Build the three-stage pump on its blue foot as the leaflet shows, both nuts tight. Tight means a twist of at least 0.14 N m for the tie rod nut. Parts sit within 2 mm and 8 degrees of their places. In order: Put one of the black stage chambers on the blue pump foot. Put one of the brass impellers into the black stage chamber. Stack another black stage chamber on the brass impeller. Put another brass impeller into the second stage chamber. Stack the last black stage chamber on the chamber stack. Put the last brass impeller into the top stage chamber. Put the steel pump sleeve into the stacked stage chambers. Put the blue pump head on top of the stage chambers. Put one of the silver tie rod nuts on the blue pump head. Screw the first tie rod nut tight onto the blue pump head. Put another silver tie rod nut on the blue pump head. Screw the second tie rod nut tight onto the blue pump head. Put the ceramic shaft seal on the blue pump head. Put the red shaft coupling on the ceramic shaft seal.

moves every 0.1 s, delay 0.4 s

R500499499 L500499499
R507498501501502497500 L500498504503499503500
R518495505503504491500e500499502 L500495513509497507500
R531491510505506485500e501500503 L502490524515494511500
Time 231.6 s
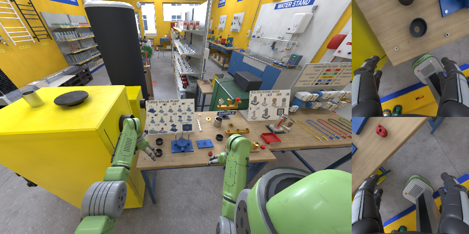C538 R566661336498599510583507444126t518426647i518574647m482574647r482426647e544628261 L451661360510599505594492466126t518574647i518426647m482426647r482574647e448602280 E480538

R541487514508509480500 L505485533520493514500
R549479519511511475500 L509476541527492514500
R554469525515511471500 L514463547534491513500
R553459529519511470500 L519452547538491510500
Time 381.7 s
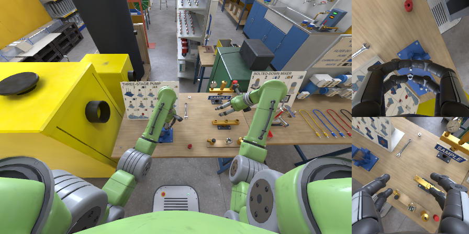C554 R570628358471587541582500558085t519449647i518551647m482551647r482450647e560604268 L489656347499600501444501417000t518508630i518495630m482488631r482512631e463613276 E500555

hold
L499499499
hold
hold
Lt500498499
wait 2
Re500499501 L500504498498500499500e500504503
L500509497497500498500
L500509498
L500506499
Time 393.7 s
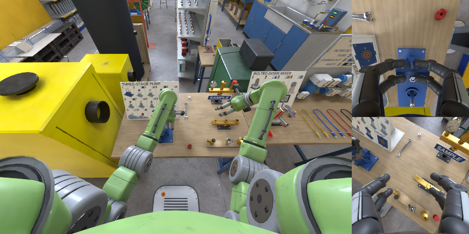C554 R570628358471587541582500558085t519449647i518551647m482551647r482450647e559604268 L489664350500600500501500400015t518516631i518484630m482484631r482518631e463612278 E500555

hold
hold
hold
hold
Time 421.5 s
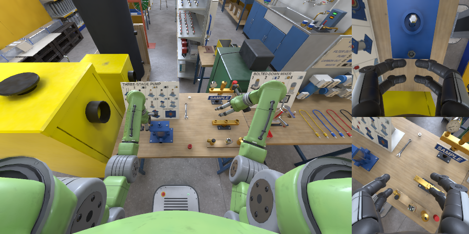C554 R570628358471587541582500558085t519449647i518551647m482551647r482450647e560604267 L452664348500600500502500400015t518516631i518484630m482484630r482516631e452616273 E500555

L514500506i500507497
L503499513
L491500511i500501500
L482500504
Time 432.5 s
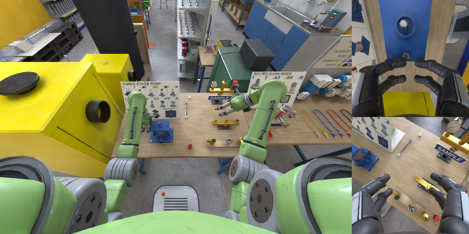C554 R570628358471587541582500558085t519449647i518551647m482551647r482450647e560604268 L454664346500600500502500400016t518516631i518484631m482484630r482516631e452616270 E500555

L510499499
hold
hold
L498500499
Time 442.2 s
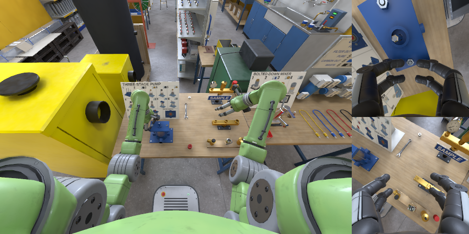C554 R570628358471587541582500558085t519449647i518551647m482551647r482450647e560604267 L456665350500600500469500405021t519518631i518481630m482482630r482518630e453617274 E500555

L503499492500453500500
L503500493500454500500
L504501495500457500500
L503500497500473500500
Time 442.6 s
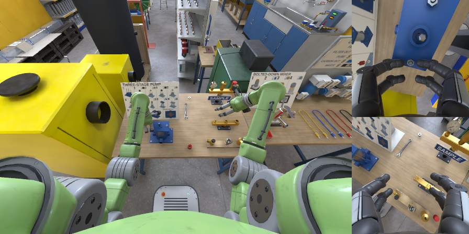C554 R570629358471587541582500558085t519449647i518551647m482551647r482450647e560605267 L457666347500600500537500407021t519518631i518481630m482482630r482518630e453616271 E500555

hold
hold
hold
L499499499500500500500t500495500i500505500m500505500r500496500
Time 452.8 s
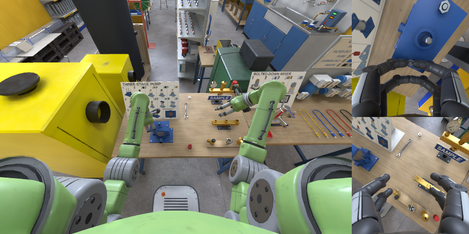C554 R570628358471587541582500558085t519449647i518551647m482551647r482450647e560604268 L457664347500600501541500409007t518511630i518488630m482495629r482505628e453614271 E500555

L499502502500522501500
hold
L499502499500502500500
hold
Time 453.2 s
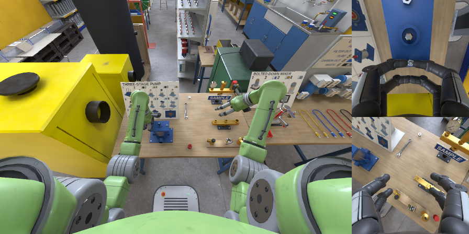C554 R570628358471587541582500558085t519449647i518551647m482551647r482450647e560604268 L456664350500600501487501401009t518512631i518487630m482495629r482505628e452616274 E500555

hold
Lt499488492i500518489m500515490r500485490
Lt500496498i500507497m500506497r500494497
Lt500501500i500500501m500500501r500500501
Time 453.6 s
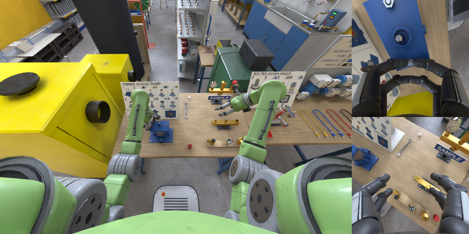C554 R570628358471587541582500558085t519449647i518551647m482551647r482450647e560604268 L457664351500600501468501405009t519512630i518487631m482495629r482505628e453617275 E500555

Lt500502500i500499500m500499500r500501500
Lt500502500i500498500m500499499r500502499
Lt500503500i500497500m500498499r500502499
Lt500506501i500494500m500493500r500507500
Lt500506500i500492500m500490501r500510501
Lt500503500i500495500m500491501
Lt499501500i500499500m500494501r500506501
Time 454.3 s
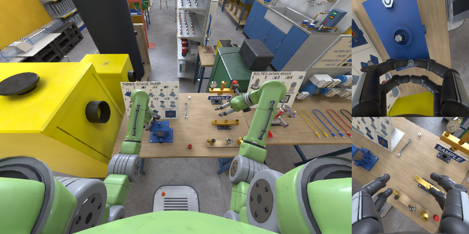C554 R570628358471587541582500558085t519449647i518551647m482551647r482450647e560604268 L456665350500600500467500405011t519514630i518487631m482493630r482507629e453617274 E500555

Lt499499500i500502500
hold
hold
hold
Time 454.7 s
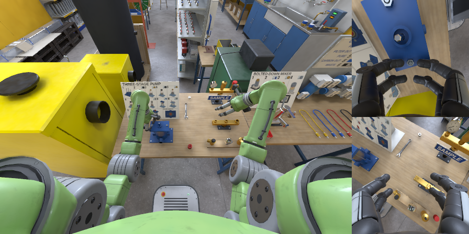C554 R570628358471587541582500558085t519449647i518551647m482551647r482450647e560604268 L456665350500600500468500405024t519520631i518480631m482485630r482515630e453617274 E500555

L500486499t500498500i500501500m500501500r500499500
L502474499500499500500t500496498i500505498m500505498r500495498
L515473498500494500500t500499500i500501500m500501500r500499500
L529479497499490500500t500497499i500505498m500505498r500496498
L542487497499486500500t500500501i500500501m500499501r500501501
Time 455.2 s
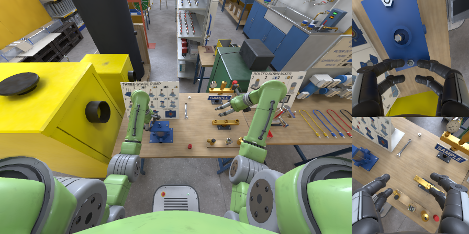C554 R570628358471587541582500558085t519449647i518551647m482551647r482450647e560604267 L456665350500600500468500405021t518519631i518481631m482482630r482518630e453617274 E500555

L548495497500484500500t500499500i500502500m500502500r500498500e515492505
L545500497500484500500t500501501i500499501m500498501r500501502e515496504
L537501497500487499500r500501501e513497505
L524505498500491499500
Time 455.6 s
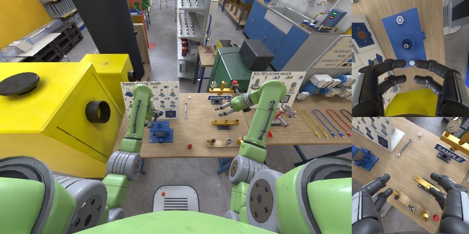C554 R570628358471587541582500558085t519449647i518551647m482551647r482450647e560604268 L463655350500600500475500403016t518516630i518484630m482485630r482515629e455610275 E500555

L512511498500495499500
L505515498
L500517499
L499517499
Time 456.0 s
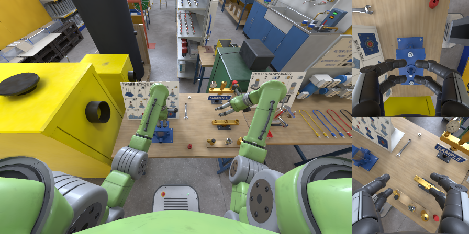C554 R570628358471587541582500558085t519449647i518551647m482551647r482450647e559604267 L482654349499600500497500400015t518516631i518485630m482485630r482515630e461608277 E500555

L499515499
L499509499
L499502499
hold
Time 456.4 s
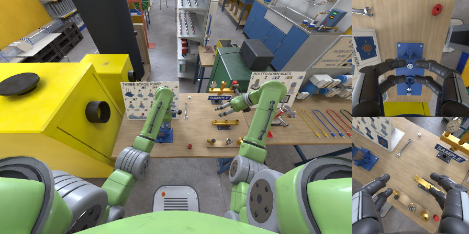C554 R570628358471587541582500558085t519449647i518551647m482551647r482450647e560604267 L486660349500600499502499400015t518516631i518485630m482484630r482516631e462610277 E500555

hold
hold
hold
L502500500500481500500t500502500i500497500m500497500r500503500
L505500501500461501500
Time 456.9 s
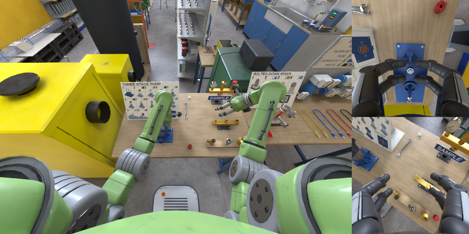C554 R570628358471587541582500558085t519449647i518551647m482551647r482450647e560604267 L485664349500600500502500400015t518516631i518485630m482484630r482516631e462612276 E500555

L505500503500454501500r500502500
L503499505501454500500e503494506
L501499506501454500500e502496507
L500500506500457500500
L499500504500473500500
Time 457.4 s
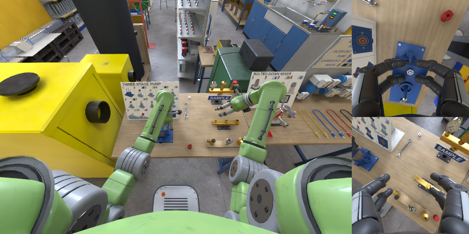C554 R570628358471587541582500558085t519449647i518551647m482551647r482450647e560604268 L487665350500600500530500405019t518518631i518483630m482482630r482518631e462611277 E500555

hold
hold
hold
hold
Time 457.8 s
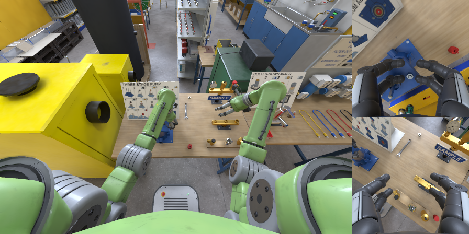C554 R570628358471587541582500558085t519449647i518551647m482551647r482450647e559604267 L487665352499600499578500438020t518518631i518482630m482481630r482518631e463608280 E500555

Lt500496500i500502500m500502500r500497500
Lt500494500i500505500m500505500r500495500
Lr500495500
Lt500496500i500505500m500505500r500495500
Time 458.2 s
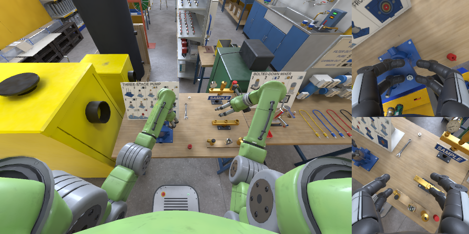C554 R570629358471587541582500558085t519449647i518551647m482551647r482450647e560604267 L487665353499600499587500451020t518518631i518482630m482481630r482518631e463607280 E500555

Lt500497500i500505500m500505500r500495500
Li500505500m500502500r500498500
Lt500497500i500505500m500499500r500500499
Lt500497500i500505500
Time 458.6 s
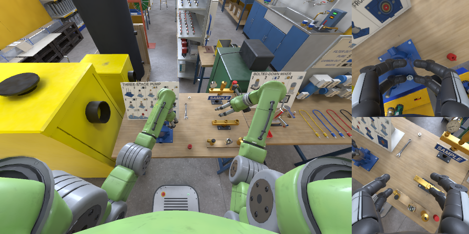C554 R570629358471587541582500558085t519449647i518551647m482551647r482450647e560604267 L487665353499600499587500451010t518513631i518486630m482485630r482514631e463607280 E500555

Lt500496500i500505501
Lt500496500i500504500
Lt500501500i500501500m500501500
Lt500500498i500503497m500504498r500497498
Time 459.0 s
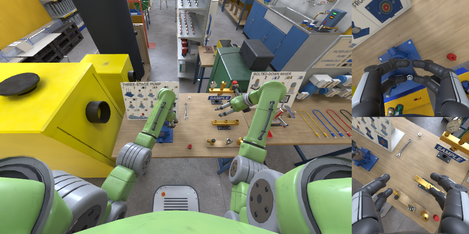C554 R570628358471587541582500558085t519449647i518551647m482551647r482450647e560604267 L487665353499600499587500451002t518509631i518491630m482486631r482513631e463607280 E500555

Lr500497499
Lt500495497i500507496m500508497r500493497
Lt500494497i500509495m500509496r500491496
Lt500498499i500502499m500503499r500497499
hold
L500500499500502500500r500497499
L502500498500514499500t500499499i500502499
L503500496500528499500
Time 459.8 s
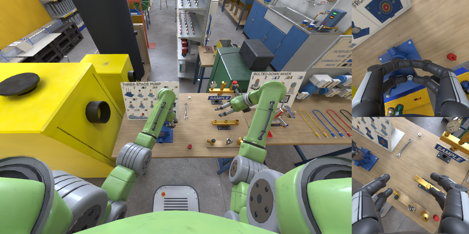C554 R570628358471587541582500558085t519449647i518551647m482551647r482450647e560604267 L487665353499600499587500451000t518507630i518496630m482487630r482512630e463607280 E500555

L503500495501534500500
L503500494500535500500
L502501494500535500500
L502501494500535500500
L501501493500535500500
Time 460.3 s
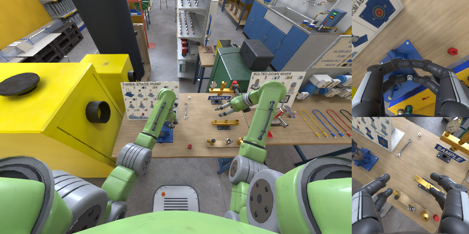C554 R570628358471587541582500558085t519449647i518551647m482551647r482450647e560604268 L488665352500600499575500434000t518508630i518495630m482486630r482512630e463608280 E500555

L500501493500534500500
L499501493499534500500
Re499500501 L499501493499535500500e499510498
L498501494500535500500
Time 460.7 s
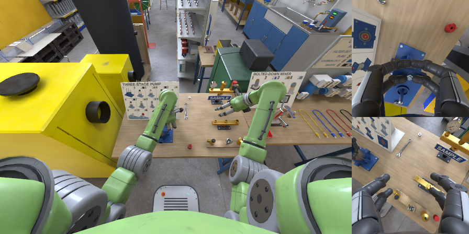C554 R570628358471587541582500558085t519449647i518551647m482551647r482450647e560604268 L489665351500600500538500407000t518508630i518495630m482487630r482512630e464611278 E500555

L498501494500533500500
L498501496499520500500
L498501498499507500500
hold
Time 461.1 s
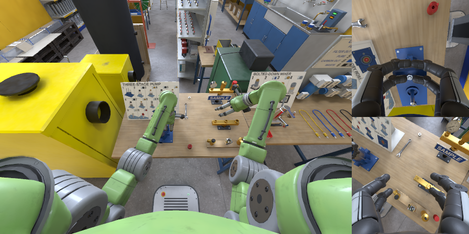C554 R570628358471587541582500558085t519449647i518551647m482551647r482450647e560604268 L490664348499600500480500402000t518508630i518495630m482486630r482512630e463613276 E500555

hold
hold
Lt500502500i500498500m500501500r500499500
Lt500507501i500491501m500497500r500503500
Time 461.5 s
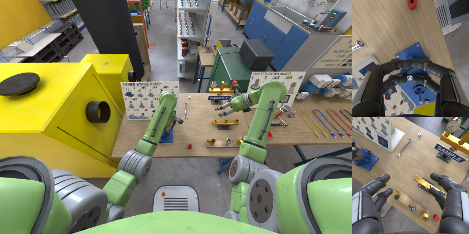C554 R570628358471587541582500558085t519449647i518551647m482551647r482450647e560604268 L489664347499600500451500413000t518508630i518495630m482487630r482512630e463615276 E500555

Lt500511502i500487501m500495501r500506501
Lt500508501m500494501r500506501
hold
Lt500501499m500498500
hold
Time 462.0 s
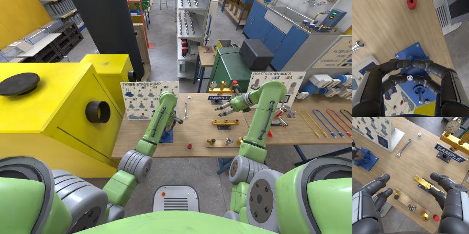C554 R570628358471587541582500558085t519449647i518551647m482551647r482450647e560604268 L489665347499600500451500413005t518512630i518491630m482486630r482513630e463615276 E500555

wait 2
R499509499t500505500i500498500m500497500r500502500e500510500 L500486499
R499518499t500511500i500492500m500491500r500507500 L499472499500499499500
R499523499t500514500i500488500m500488500r500511500 L493465501500492497500
R499525498t500509500i500488500m500488500r500511500 L486466502500483495500
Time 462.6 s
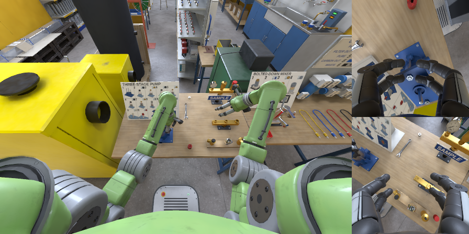C554 R570628358471587541582500558085t519449647i518551647m482551647r482450647e560604267 L489665347499600500451500413020t518518630i518482631m482481631r482518631e463615275 E500555

R499521499t500505500i500488500m500488500r500511500 L481475503500476493500
R499515499t500507500i500488500m500488500r500512500 L477485504500472492500
R499508499t500504500i500497500m500497500r500504500e499502499 L476489505500470492500e488498498
Rt500509499i500490498m500490498r500511498e499499499 L476490505500470492500e488504497
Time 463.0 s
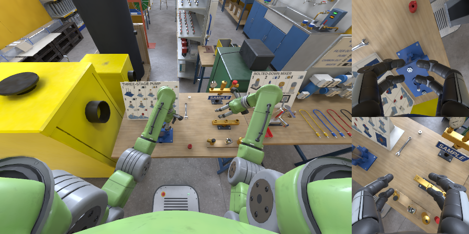C554 R570634358471587541582500558070t519459647i518545647m482544647r482455647e559608267 L488655347501600500455501411020t518518630i518482631m482481631r482518631e462610276 E500555

Rt500502500i500497500m500498500r500503500 L476490504501470492500
R499499498500499500500t500505500i500495500m500496500r500505500 L476489504502470492500
Rt500508498i500489498m500489498r500512497 L476489504503470492500
Rt500502500i500499500m500499500r500501500 L475489504503470492500
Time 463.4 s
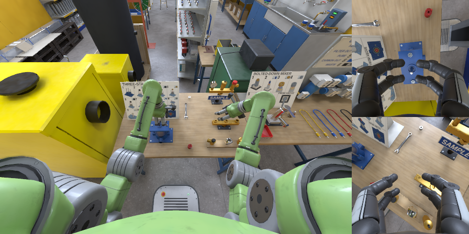C554 R570642358471587541582500558049t519467647i518532647m482531647r482468647e559611265 L480646349512599504494504400020t518518630i518482631m482481631r482518631e457606274 E500555

Rt500504500i500493499m500493499r500507499 L475488504504470493500
Rt500497501i500505501m500505501r500495501 L474489505505470494500
L474489505505470494500
Rr500495501 L475489504506471494500
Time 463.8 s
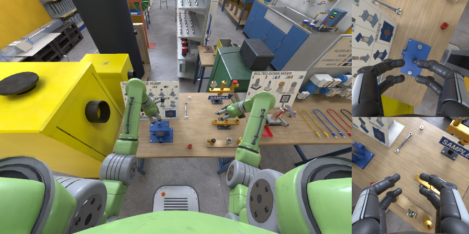C554 R570641358471587540581500558037t519473646i518526646m482526646r482474646e559610265 L470642352521597514539504408020t518518630i518482631m482481631r482518631e453606270 E500555

Rm500502501 L476489504506472495500
L478490504506474495500
L482491503505479497500
L487494501503486498500
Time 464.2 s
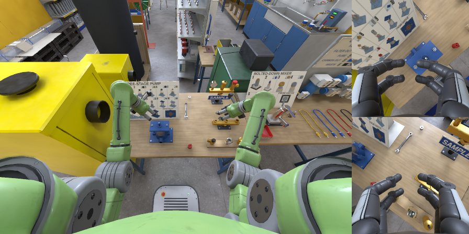C554 R570641358471587540581500558033t519475646i518524646m482524646r482477646e559610265 L460637354521594527572504431020t518518630i518482631m482481631r482518631e450606264 E500555

L493497500502493499500
L498499500501497500500
hold
hold
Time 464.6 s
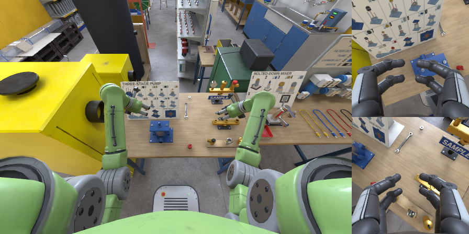C554 R570641358471587540581500558038t519473646i518527646m482527647r482473647e559610265 L449632357514589544595501468020t518518630i518482631m482481631r482518631e449608260 E500555

hold
Re500499500 Le499507504
hold
hold
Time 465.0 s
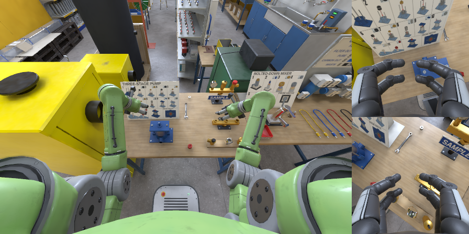C554 R570641358471587540581500558038t519473646i518527646m482527647r482473647e559610265 L447632358511588546597501475020t518518630i518482631m482481631r482518631e449609259 E500555

hold
hold
hold
B506506500
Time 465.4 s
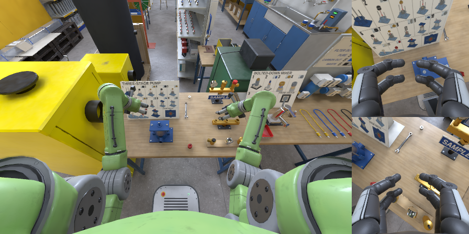C554 R570641358471587540581500558038t519473646i518527646m482527647r482473647e559609265 L447631358511588546597501475020t518518630i518482631m482481631r482518631e449609260 E500555

B516516501
B527526502
B535534502
B540538502
B540538502
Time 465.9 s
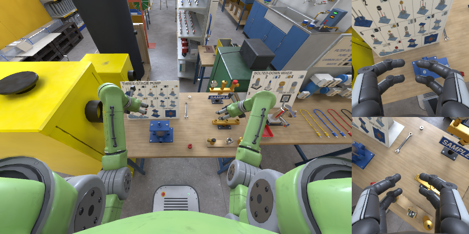C554 R570640359471587541581500558038t519473646i518527646m482527647r482473647e558609266 L447630358511588546597501475020t518518630i518482631m482481631r482518631e448609261 E500555

B536534502
B528527501
B517516501
hold
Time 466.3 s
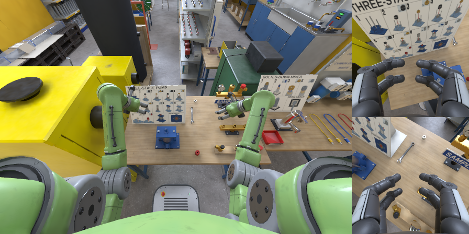C554 R569640359471587541581500558038t519473646i518527646m482527647r482473647e558609266 L447631358511588546597501475020t518518630i518482631m482481631r482518631e448609261 E500555

hold
hold
hold
hold
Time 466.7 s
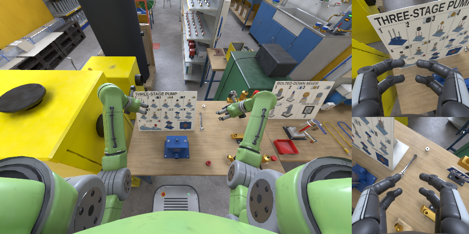C555 R571640357471587540581500558038t519473646i518527646m482527647r482473647e561609262 L449631356512588545597500475020t518518630i518482631m482481631r482518631e452609256 E500555

hold
hold
hold
hold
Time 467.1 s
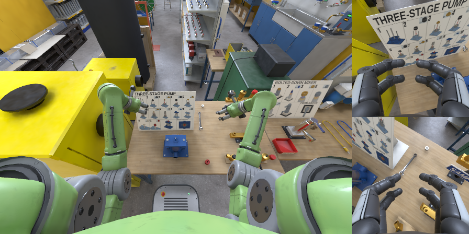C554 R569640359471586541581500558038t519473646i518527646m482527647r482473647e557609267 L447630358511588546597501475020t518518630i518482631m482481631r482518631e448609261 E500555

hold
R501500498 L501500498
R499506500e500506501 L500506500e500506502
R499514501e500514501 L499514501e500514502
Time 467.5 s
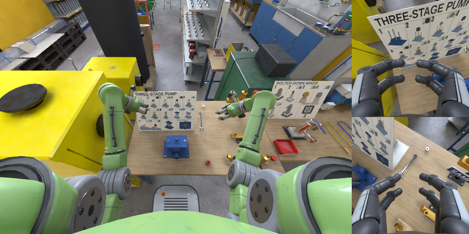C554 R570641358471587540581500558038t519473646i518527646m482527647r482473647e559609264 L448631357511588546597500475020t518518630i518482631m482481631r482518631e450609259 E500555

R499521500e500520501 L499521500e500520500
R500524499e500523499 L499525499e500523499
R500524498e500524499 L500525498e500524499
R500522498e500523500 L500523498e500523500
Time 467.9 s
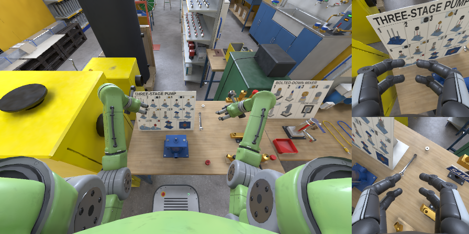C554 R570641358471587540581500558038t519473646i518527646m482527647r482473647e558609266 L447631358511588546597501475020t518518630i518482631m482481631r482518631e449610260 E500555

R500521499e500522501 L500521498e500522501
R500520499e500522501 L500520499e500521501
R499516499e501519502 L500515500e500519502
Re501511501 L499507499e500511502
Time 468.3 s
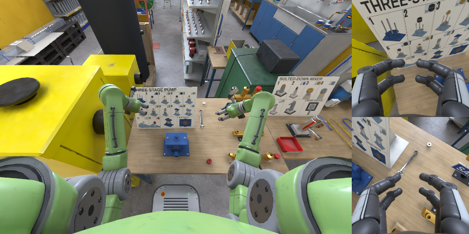C554 R570642358471587540581500558038t519473646i518527646m482527647r482473647e559610265 L448632358511588546597501475020t518518630i518482631m482481631r482518631e449610259 E500555

R500501499
R500499499
L500500499
hold
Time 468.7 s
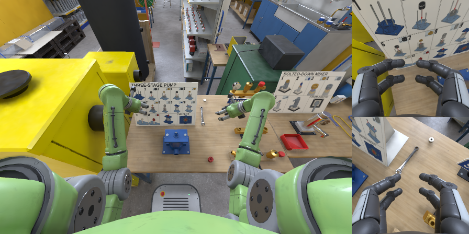C554 R570641358471587540581500558038t519473646i518527646m482527647r482473647e559610265 L448632358511588546597501475020t518518630i518482631m482481631r482518631e449610260 E500555

R500500500
R499502508500503500500 L500500499
R497506519501506500500e502509512 Le500499500
R496509530502510500500e502512518 Le500498500
